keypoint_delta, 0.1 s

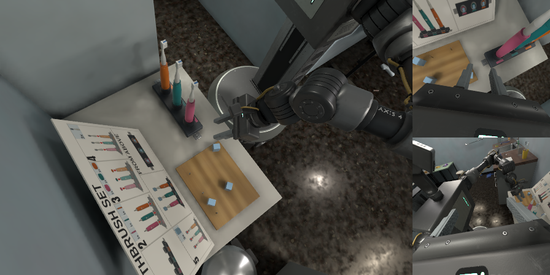R 77 212 689, 68 35 -64, -69 4 -72, 110. L 108 594 245, -57 82 2, 3 0 100, 38. Base. Camera 1500, 11 93 34, 99 -12 0

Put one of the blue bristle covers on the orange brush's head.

R500500500 L516522498493501478511500479 B500500500
